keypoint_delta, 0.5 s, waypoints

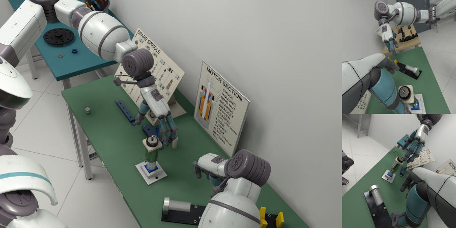R 177 925 611, -1 100 0, -50 -1 86, 41, tips 22 15 146, 22 100 148, 9 54 93. L -6 891 811, -7 99 -13, -78 3 63, 119, tips 21 14 152, 34 -129 153, 9 -130 154. Base. Camera 1143, 5 70 71, 100 -7 0

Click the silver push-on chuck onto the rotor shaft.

R500500500t500500500i500500500m500500500 L489489510507499493494500506t500493501i500512501m500507500 B500500500
